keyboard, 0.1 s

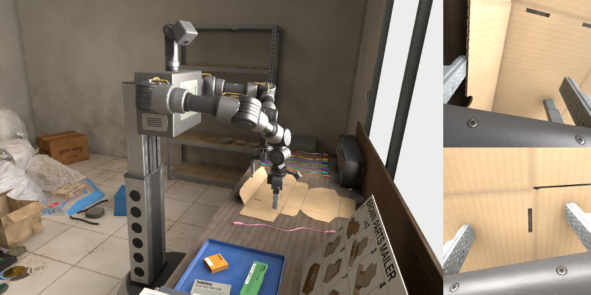R 263 596 1199, 1 100 0, -25 0 -97, 110. L 232 542 1372, 5 99 -9, 91 -8 -40, 110. Base. Camera 611, 1 29 96, 100 -3 0

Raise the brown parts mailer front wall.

L> d8 r2 s3
